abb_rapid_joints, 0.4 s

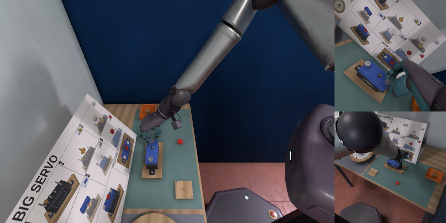R joints 25 70 36 99 13 -4 -75, 555 123 90, 0 1 -100, 70 71 1, 8, tips 9 33 124, 24 56 125, 6 56 125, -10 41 57, -22 41 52. Torso joints 790. Base. Camera 257 384 616, 46 -57 -69, -79 -61 -3
MoveAbsJ [24.7,69.6,36.2,99.2,12.8,-4.4,-74.7], vmax, fine, tool0;
g_MoveTo 7.8;
Set_thumb [8.5,33.4,123.9];
Set_index [23.7,56.5,124.7];
Set_middle [6.5,56.0,125.1];
Set_ring [-9.9,41.1,57.4];
Set_little [-21.6,40.7,52.5];
Set_torso [790.5];
Set_base [0.0,0.0,0.0];

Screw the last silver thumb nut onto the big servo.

MoveAbsJ [10.8,70.2,38.3,103.0,55.2,-52.3,-49.6], vmax, fine, tool0;
g_MoveTo 0.0;
Set_thumb [21.4,55.3,116.5];
Set_index [21.7,46.9,121.4];
Set_middle [5.8,48.1,121.2];
Set_ring [-9.9,41.6,56.9];
Set_little [-21.5,41.6,50.7];
Set_torso [791.6];
Set_base [-0.1,0.0,0.0];
